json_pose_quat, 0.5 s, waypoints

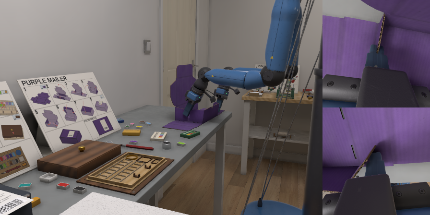R 421 -156 23, 20 22 -95, -8 -97 -24, 0. L 514 118 48, 43 -4 -90, -10 -100 0, 2. Base. Camera 21 1516 361, 41 -89 -19, -91 -41 0
{"right": {"position": [0.421, -0.156, 0.023], "rotation": [0.117, -0.987, 0.052, -0.097], "gripper": 0.000}, "left": {"position": [0.514, 0.118, 0.048], "rotation": [0.011, 0.973, -0.047, 0.224], "gripper": 0.002}, "base": [0.000, 0.000, 0.000]}

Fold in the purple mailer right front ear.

{"right": {"position": [0.457, -0.094, 0.020], "rotation": [0.091, -0.995, 0.043, 0.014]}, "left": {"position": [0.514, 0.118, 0.035], "rotation": [0.010, 0.976, -0.047, 0.215], "gripper": 0.000}}
